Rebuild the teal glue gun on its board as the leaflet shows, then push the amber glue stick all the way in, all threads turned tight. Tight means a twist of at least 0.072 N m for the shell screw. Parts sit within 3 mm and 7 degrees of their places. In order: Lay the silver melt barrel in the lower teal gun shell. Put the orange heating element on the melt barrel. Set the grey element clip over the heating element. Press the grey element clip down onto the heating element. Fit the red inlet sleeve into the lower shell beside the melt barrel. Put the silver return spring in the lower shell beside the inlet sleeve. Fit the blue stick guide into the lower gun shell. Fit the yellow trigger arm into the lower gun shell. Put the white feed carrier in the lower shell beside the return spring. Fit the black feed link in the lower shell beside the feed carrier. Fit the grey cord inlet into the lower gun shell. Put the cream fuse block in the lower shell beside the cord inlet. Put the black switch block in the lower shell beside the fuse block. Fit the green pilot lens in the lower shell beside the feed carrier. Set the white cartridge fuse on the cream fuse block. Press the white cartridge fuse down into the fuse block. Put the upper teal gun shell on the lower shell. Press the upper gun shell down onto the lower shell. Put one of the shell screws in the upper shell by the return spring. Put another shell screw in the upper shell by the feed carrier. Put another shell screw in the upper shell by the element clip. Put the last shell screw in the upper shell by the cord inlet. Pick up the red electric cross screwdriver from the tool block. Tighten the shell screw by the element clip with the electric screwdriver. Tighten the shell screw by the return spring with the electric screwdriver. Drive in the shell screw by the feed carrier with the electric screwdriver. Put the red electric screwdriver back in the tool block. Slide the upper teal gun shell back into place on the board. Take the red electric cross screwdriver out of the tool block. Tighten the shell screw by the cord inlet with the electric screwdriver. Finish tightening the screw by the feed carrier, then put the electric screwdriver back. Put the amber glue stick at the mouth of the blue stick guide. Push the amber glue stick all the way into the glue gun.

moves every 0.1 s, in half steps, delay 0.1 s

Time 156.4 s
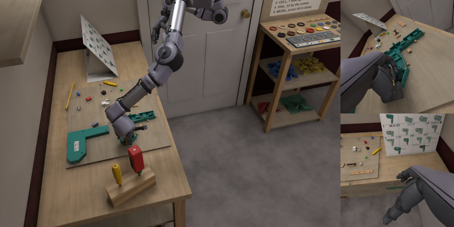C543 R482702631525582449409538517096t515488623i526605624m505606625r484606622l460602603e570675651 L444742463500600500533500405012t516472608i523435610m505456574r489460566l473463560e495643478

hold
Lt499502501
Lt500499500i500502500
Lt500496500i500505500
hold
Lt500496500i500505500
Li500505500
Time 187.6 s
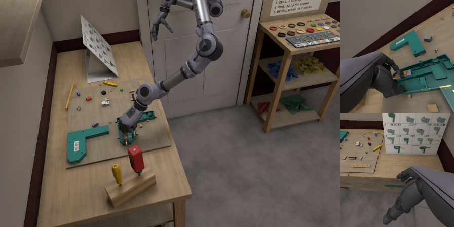C543 R483702645532582453408538503096t515488623i526605624m505606625r484606622l460602603e567675678 L444733470495600498584505553016t515475624i522431626m505456574r489460566l473462559e537645500

L436478570501530499500
L424486580499534499500
L418492589499538499500
L417496590500540500500
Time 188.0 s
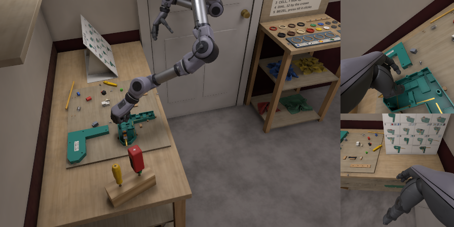C543 R483702645532582453408538503096t515488623i526605624m505606625r484606622l460602603e567675678 L432729483496600499593504535017t515476624i522431625m505456574r489460566l473462559e532650502

L415498591500542500500
L413500595499542499500
L412500594499542499500
L411502595499544499500
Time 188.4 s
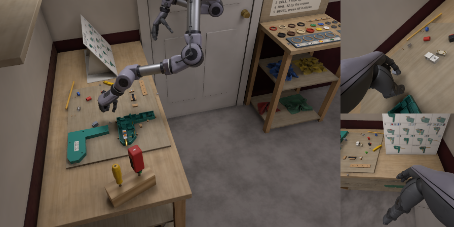C543 R483702645532582453408538504096t515488623i526605624m505606625r484606622l460602603e567675678 L414729503496600500600503506017t515476624i522431625m505456574r489460566l473462559e518664515

L409506596499544499500
L410508598500544500500
L414512592500542500500
L415516588499540499500
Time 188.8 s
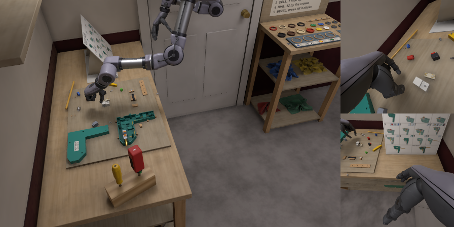C543 R483702645532582453408538504096t515488623i526605624m505606625r484606622l460602603e567675678 L394730524498600501596503474017t515476624i522431625m505456574r489460566l473462559e496670531

L426520579499534499500
L445524559499526499500
L473518532500516500500
L489508512
